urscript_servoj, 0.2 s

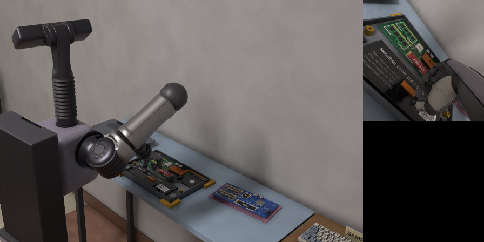R joints 126 15 38 132 52 57 -46, 407 -26 55, 0 0 -100, 100 -10 0, 10, tips 14 23 91, 15 55 92, 5 37 63, -8 33 55. Torso joints 742. Base. Camera -699 -1060 991, 70 57 -43, 64 -77 3
servoj([2.2030, 0.2648, 0.6648, 2.3052, 0.9003, 0.9992, -0.8056])
rq_move(223)
set_thumb([0.014, 0.023, 0.091])
set_index([0.015, 0.055, 0.092])
set_middle([0.005, 0.037, 0.063])
set_ring([-0.008, 0.033, 0.055])
set_torso([0.742])
set_base([0.000, 0.000, 0.0000])

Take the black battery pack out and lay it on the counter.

servoj([2.1213, 0.2328, 0.6443, 2.2686, 0.8281, 1.0168, -0.7529])
rq_move(224)
set_index([0.014, 0.055, 0.092])
set_middle([0.005, 0.036, 0.063])
set_ring([-0.008, 0.033, 0.056])
